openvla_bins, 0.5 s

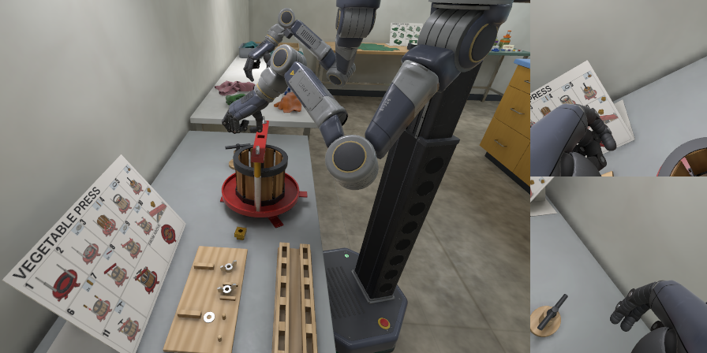R -25 -408 1166, -1 84 55, -95 16 -26, 46, tips 15 16 124, 24 77 125, 7 77 125, -10 40 66, -22 39 60. L -62 -123 822, -2 75 66, 100 -3 7, 20, tips 17 -22 106, 17 -71 108, 6 -44 74, -10 -40 66, -21 -39 59. Base. Camera 666, 1 -83 -55

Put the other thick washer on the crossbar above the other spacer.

128 128 128 128 128 128 122 128 128 128 128 128 128 128 128 128 128 128 128 128 128 128 112 199 70 128 105 113 54 128 128 128 128 128 128 128 128 128 128 128 128 128 128 128 128 128 128
